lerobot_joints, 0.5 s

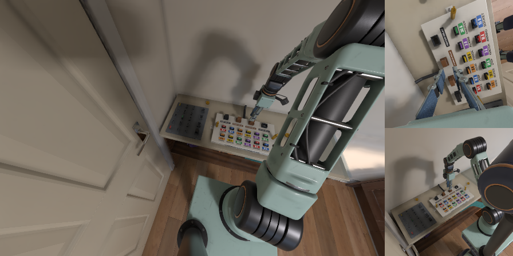R joints 6 36 0 101 1 42 -93, 532 -54 109, 1 0 -100, -100 7 0, 26. Torso joints 440. Base. Camera -13 154 702, 52 15 -84, 28 -96 0
{"j1.pos": 5.9, "j2.pos": 36.4, "j3.pos": -0.4, "j4.pos": 101.0, "j5.pos": 0.7, "j6.pos": 42.3, "j7.pos": -92.7, "grip.pos": 19, "t1.pos": 439.5, "forward.pos": 0.0, "left.pos": 0.0, "turn_left.pos": 0.0}

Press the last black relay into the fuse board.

{"j1.pos": -17.0, "j2.pos": 29.7, "j3.pos": -8.5, "j4.pos": 113.7, "j5.pos": 7.1, "j6.pos": 37.0, "j7.pos": -45.1, "grip.pos": 19, "t1.pos": 439.5, "forward.pos": -0.1, "left.pos": -0.1, "turn_left.pos": 0.0}
